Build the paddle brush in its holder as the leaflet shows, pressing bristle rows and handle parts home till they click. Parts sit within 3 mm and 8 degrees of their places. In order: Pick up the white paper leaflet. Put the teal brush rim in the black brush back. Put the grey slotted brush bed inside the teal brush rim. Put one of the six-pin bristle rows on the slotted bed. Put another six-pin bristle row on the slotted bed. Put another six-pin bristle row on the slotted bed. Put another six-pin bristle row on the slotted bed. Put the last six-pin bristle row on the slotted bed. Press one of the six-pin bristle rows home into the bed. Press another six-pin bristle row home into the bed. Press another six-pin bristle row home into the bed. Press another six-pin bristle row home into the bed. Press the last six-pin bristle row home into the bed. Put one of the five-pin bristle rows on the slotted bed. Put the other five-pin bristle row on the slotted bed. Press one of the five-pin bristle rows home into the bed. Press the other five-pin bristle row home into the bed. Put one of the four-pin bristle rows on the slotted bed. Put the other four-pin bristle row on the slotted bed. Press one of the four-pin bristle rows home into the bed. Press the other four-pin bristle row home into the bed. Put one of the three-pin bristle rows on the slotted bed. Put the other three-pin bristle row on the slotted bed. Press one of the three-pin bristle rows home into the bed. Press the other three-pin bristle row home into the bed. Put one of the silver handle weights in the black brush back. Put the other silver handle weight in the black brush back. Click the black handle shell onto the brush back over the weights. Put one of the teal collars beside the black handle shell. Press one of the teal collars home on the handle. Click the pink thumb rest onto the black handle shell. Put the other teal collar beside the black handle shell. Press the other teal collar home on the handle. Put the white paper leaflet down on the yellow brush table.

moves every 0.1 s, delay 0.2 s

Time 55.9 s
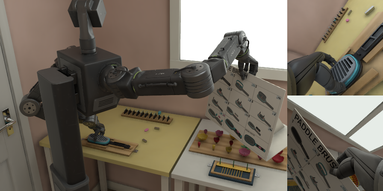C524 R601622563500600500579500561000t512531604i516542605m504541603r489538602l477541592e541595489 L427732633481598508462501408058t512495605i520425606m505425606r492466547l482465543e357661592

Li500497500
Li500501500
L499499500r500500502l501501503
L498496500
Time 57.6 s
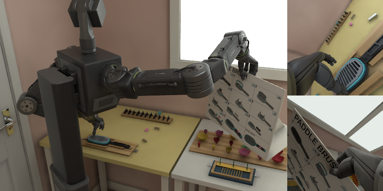C524 R601622563500600500579500561000t512531605i516542605m504541603r489538602l477541592e541595489 L427723633481598508462500408068t512501605i520421606m505420606r492467556l482467550e355658591

hold
hold
hold
B500498503
B500488513
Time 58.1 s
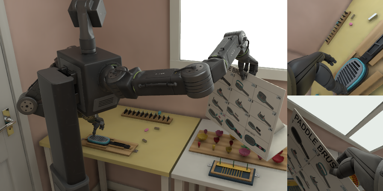C524 R601622563500600500579500561000t512531605i516542605m504541603r489538602l477541592e541595489 L427723633481598508462500407068t512501605i520421606m505420606r492467556l482467550e355658591

B501474529
B502462543
B503456549
B503458547
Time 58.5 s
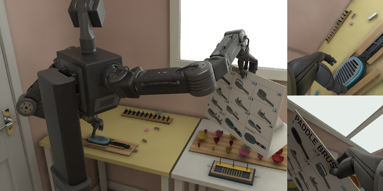C524 R602621568501600500577500564000t512531605i516542605m504541603r489538602l477541592e546595490 L426724630481598507466500406068t512501605i520421606m505420606r492467556l482467550e357658584

B502466538
L497501503 B501480523
hold
hold
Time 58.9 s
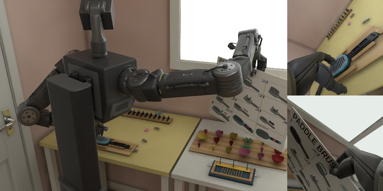C524 R614623575500600501568500573000t512531605i516542605m504541603r489538602l477541592e566595493 L430723614480598505478501402068t512501605i520421606m505420606r492467556l482467550e365658562

hold
hold
hold
hold
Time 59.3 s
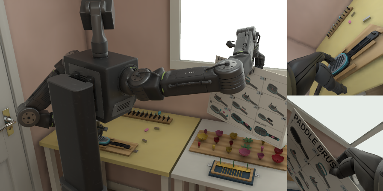C524 R612621579501600500567500575000t512531605i516542605m504541603r489538602l477541592e568595494 L428724615480598504480500402068t512501605i520421606m505420606r492467556l482467550e366658560

hold
hold
hold
Li500499500m500501500
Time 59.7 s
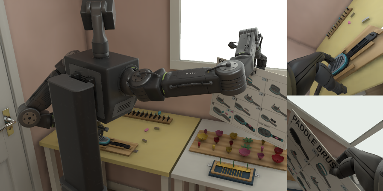C524 R614622577500600500567500574000t512531605i516542605m504541603r489538602l477541592e568595494 L430723614480598505480501402068t512501605i520421606m505420606r492467556l482467550e366658560

Lt500502500i498497500m500511498
Lt501506499i496494499m499528487
R499499499 Lt500508499i494492498m500538468
Lt500507499i495494498m501528464
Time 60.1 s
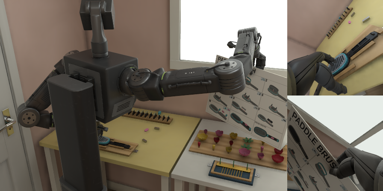C524 R613622578500600500567500574000t512530605i516542605m504541603r489538602l477541592e568595494 L429723614480598505480500402067t512502605i519419606m505424605r492467556l482467550e366658560

Lm501513476
hold
Lm500501494
hold
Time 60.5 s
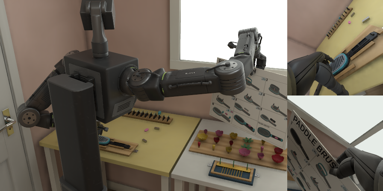C524 R614622578500600500567500574000t512530605i516542605m504541603r489538602l477541592e568595494 L430723614480598505480500402061t512510603i513411604m505462568r492467556l482467550e366658560

hold
hold
hold
L508500511500501499500t500498501i500507502
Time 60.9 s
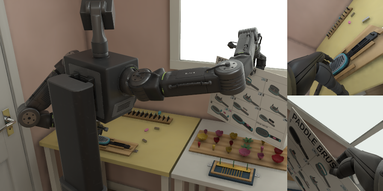C524 R614622578500600500567500574000t512530605i516542605m504541603r489538602l477541592e568595494 L430723614480598505480500402060t512510603i513411604m505463563r492467556l482467550e366658560

L519500523t500493501i500511502
L532500537499502497500t500488501e528535519
L540500546499503497500t500489501i500505500e538541522
L544499551499503496500i500504500
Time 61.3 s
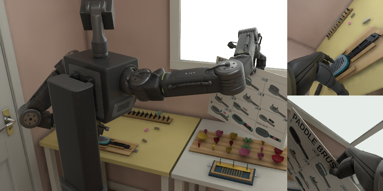C524 R614622578500600500567500574000t512530605i516542605m504541603r489538602l477541592e568595494 L432723617480598505479501402055t512508604i513418605m505463562r492467556l482467550e368661562

L546499553499504496500t500496499i500504500
L546499553499504496500t500504499i500505500
L546499553499504496500t500504499i500501500
L546499554499503495500t500500499
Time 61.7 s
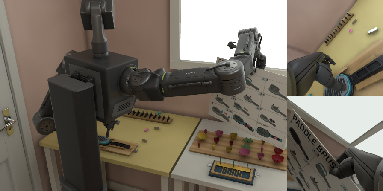C524 R614622578500600500567500574000t512530605i516542605m504541603r489538602l477541592e568595494 L446724632484599504476500403040t513496605i513425605m505463562r492467556l482467550e381675571

L546498554499503495500t500493500i500506500m500501499r500500499
L546498554499503496500t500499500i500499500m500501500r500499500e544513550
L546498553499504496500t500497500i500501500e543508551
L546499553499504496500t500501500i500496500e540502554
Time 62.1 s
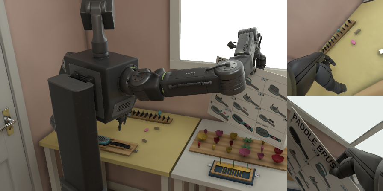C524 R614622578501600500567500574000t512530605i516542605m504541603r489538602l477541592e568595494 L462724650488599503472500404039t513497605i513428606m505463562r492467555l482467550e396684586

L545499553499504495500e541498553
L545499554499503495500t500501500e542494550
L545499554499503495500
L546499553500503496500r500501500
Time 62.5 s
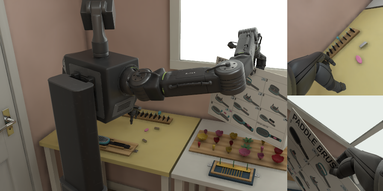C524 R614622578501600500567500574000t512530605i516542605m504541603r489538602l477541592e568595493 L477724668492600502468499405038t513496605i513426606m505464562r492466556l482467550e410685603

L546499553500504496500e546479546
L546499552500504496500e546473546
L542501550500503496500e542467548
L532509540500502496500e536471537
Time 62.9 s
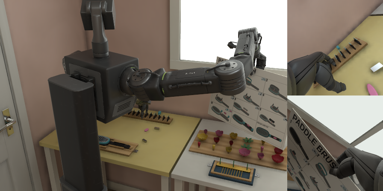C524 R614622578501600500567500574000t512530605i516542605m504541603r489538602l477541592e568596493 L493724685496600500465499406039t513496605i513425606m505464562r492466556l482467550e425681618

L520516528
L509515514
L503509505
hold
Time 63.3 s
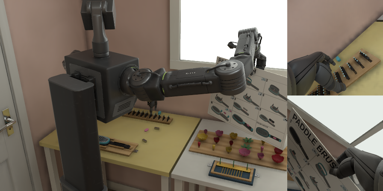C524 R614622578500600500567500574000t512530605i516542605m504541603r489538602l477541592e568596493 L506726700499600500462499408039t513496605i513425606m505464562r492467556l482467550e437672631

hold
hold
L498500500
hold
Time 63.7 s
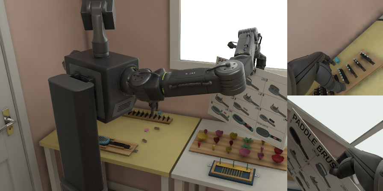C524 R614622578500600500567500574000t512530605i516542605m504541603r489538602l477541592e568596493 L507728701500600500462500408039t513496605i513425606m505464562r492467556l482467550e440671632

hold
hold
hold
hold
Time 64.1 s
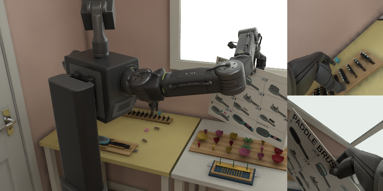C524 R614622578500600500567500574000t512530605i516542605m504541603r489538602l477541592e568596493 L507729701500600500462500408039t513496605i513425606m505464562r492467556l482467550e440671632

hold
L498498499
hold
hold
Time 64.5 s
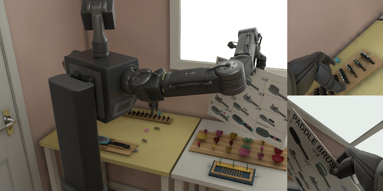C524 R614622578500600500567500574000t512530605i516542605m504541603r489538602l477541592e568596493 L507729701500600500462500408039t513496605i513425606m505464562r492467556l482467550e439671632

hold
hold
L499507498499501500500
L500513497499502500500
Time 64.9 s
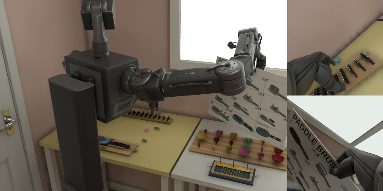C524 R614622578500600500567500574000t512530605i516542605m504541603r489538602l477541592e568596493 L507728701500600500462500408039t513496605i513425606m505464562r492467556l482467550e439671632

L501519497
L500520498
L499515499
hold
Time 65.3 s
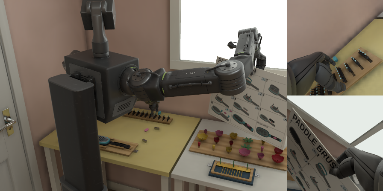C524 R614622578500600500567500574000t512530605i516542605m504541603r489538602l477541592e568596493 L507732700500600499460499408039t513496605i513425606m505464562r492467556l482467550e440671632

hold
L498500500t500498500i500502500
Lt500493500i500507500
Lt500489500i500511500
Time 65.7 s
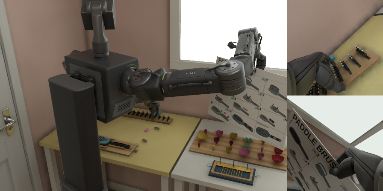C524 R614622578500600500567500574000t512530605i516542605m504541603r489538602l477541592e568596493 L507736700500600499460499408039t513496605i513425606m505464562r492467556l482467550e442670632

Lt500490500i500511500
Lt500496500i500501500
Li500505499
Lt501492499i501511498m500500498r500500498l500500498
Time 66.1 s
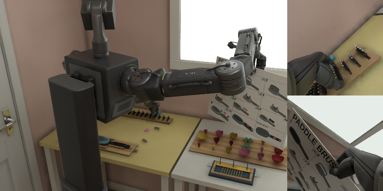C524 R614622578500600500567500574000t512530605i516542605m504541603r489538602l477541592e568596493 L507736700500600499460499408028t512489605i513433606m505464562r492467556l482467550e442670632

Lt501487498i501516497m500500497
Li502514498r500500497l501500498
Lt501484497i502516497m500500497l501499498
Lr500500498
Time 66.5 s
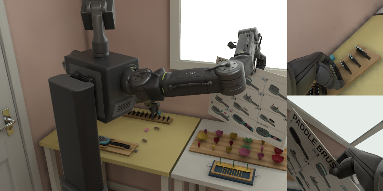C524 R614622578500600500567500574000t512530605i516542605m504541603r489538602l477541592e568596493 L507736700500600499460499408027t513489605i512434605m505464561r492467554l482467548e442670632

Lm500500497r500500498l500500498
Li501517497r500500498l500500498
hold
Lm500500497r500500498l500500498
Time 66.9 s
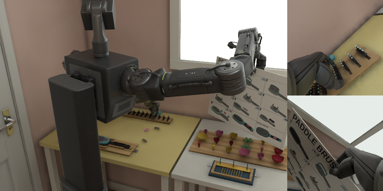C524 R614622578500600500567500574000t512530605i516542605m504541603r489538602l477541592e568596493 L507736700500600499460500408026t513488604i513434605m505464557r492467552l483467546e442670632

L499497499
L499494499
L498490500m500499499r500499499l500499499
L498485500
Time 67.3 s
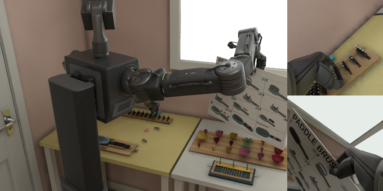C524 R614622578500600500567500574000t512530605i516542605m504541603r489538602l477541592e568596493 L507736700500600499460500408026t513488604i512434605m505464554r492467549l482467544e442670632

L496477498
L493467494
L483464485m500499499r499499499l500499500
L469471473
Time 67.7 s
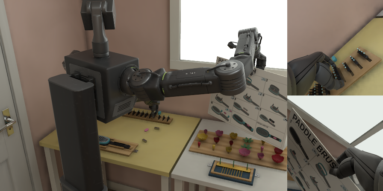C524 R614622578500600500567500574000t512530605i516542605m504541603r489538602l477541592e568596493 L507732700500600500460500408027t513488604i512435605m505463553r492466548l482466543e440671632

L457482462
L450491456500500500500
L448497453e441516471
L448499452
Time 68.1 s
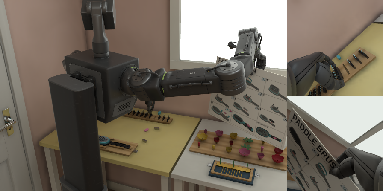C524 R614622578500600500567500574000t512530605i516542605m504541603r489538602l477541592e568596493 L499722693500600500460500408027t513488604i512435605m505462552r491465548l482465543e428677627

L447500452
L447500453
L447501453t500484497r500499499
L447501452
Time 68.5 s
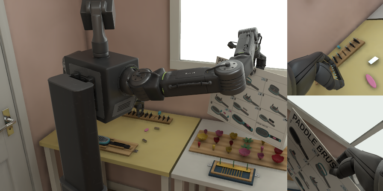C524 R614622578500600500567500574000t512530605i516542605m504541603r489538602l477541592e568595493 L483721678501600500460501408027t513488604i512435605m505462552r491465548l482465543e408681617

L447501452
L447500452e445483463
L448500452e446478462
L447500453e448473461
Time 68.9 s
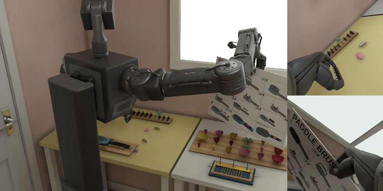C524 R614622578500600500567500574000t512530605i516542605m504541603r489538602l477541592e568595493 L466721662501600500460500408027t512488604i512435605m505462552r491464547l482465543e390680604

L447501452e451468458
L447501453e453462456
L450504454e459460456
L454509458e468462458
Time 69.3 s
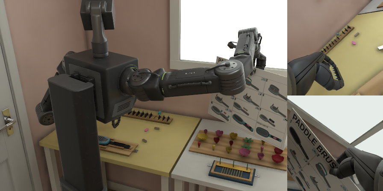C524 R614622578500600500567500574000t512530605i516542605m504541603r489538602l477541592e568596494 L450721647501600500460500408027t512488604i512435605m505462552r491464547l482465543e372672591

L464516467e480471466
L476522479e492485477
L487521489e500496488
L494514495e502501495
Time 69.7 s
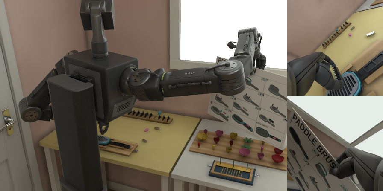C524 R614622578500600500567500574000t512530605i516542605m504541603r489538602l477541592e568596494 L435723633500600500460500408027t512488604i512435605m505462552r491464547l482465543e361660577

L497507498500499500500e501501498
Le501501500
hold
L499500500
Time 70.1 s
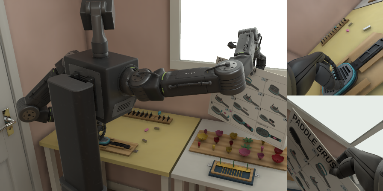C524 R614622578500600500567500574000t512530605i516542605m504541603r489538602l477541592e568596494 L432729630500600500460500408027t512488604i512435605m505462552r491464547l482465543e360659574

hold
hold
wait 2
L498500500
Rt499515494r501496498 L497502501499500499500
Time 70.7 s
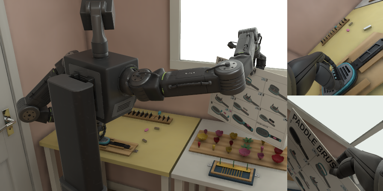C524 R614622578500600500567500574000t512530605i516542605m504541603r489538602l477541592e568596494 L432729630500600500461500408027t512488604i512435605m505462552r491464547l482465543e361659574

L497504502
L497506502
L498507501
L499507500
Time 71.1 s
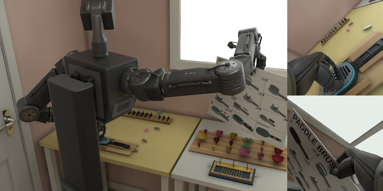C524 R614622578500600500567500574000t512530605i516542605m504541603r489538602l477541592e568596494 L432729631501600499461499408027t512488604i512435605m505462552r491464547l482465543e360659575

L499506500
hold
hold
hold
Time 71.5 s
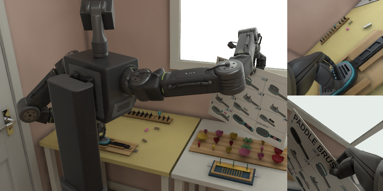C524 R614622578500600500567500574000t512530605i516542605m504541603r489537602l477541592e568596494 L432732631501600499461499408027t512488604i512435605m505462552r491464547l482465543e361659575

hold
hold
hold
L499501500
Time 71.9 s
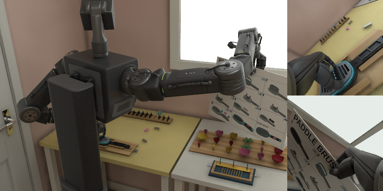C524 R614622578500600500567500574000t512530605i516542605m504541603r489537602l477541592e568596494 L432732631501600499461499408027t512488604i512435605m505462552r491464547l482465543e361660575

hold
hold
Lt500488499i502512499
Lt500496500i501504500
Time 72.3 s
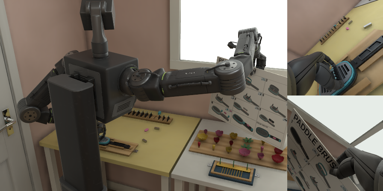C524 R614622578500600500567500574000t512530605i516542605m504541603r489537602l477541592e568596494 L432732631501600499461500408027t512488604i512435605m505462552r491464547l482465543e361660575

Lt500501500i500499500
Lt500501500
Lt500501500i499498500
Lt500502500i499497500
